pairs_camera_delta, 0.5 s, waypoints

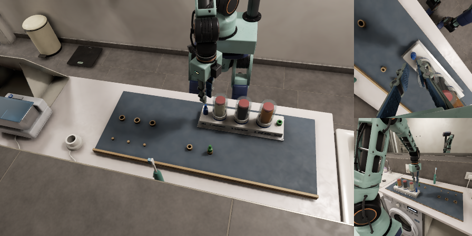R 108 -85 964, 9 59 80, 67 -64 39, 23. Base. Camera 914, -9 -58 -81

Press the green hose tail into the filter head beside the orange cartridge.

position x=+0 y=+50 z=-53 rotation rx=+3.2 ry=+17.7 rz=+24.1 grip=+3 | base forward=+0 left=+0 turn_left=+0.0
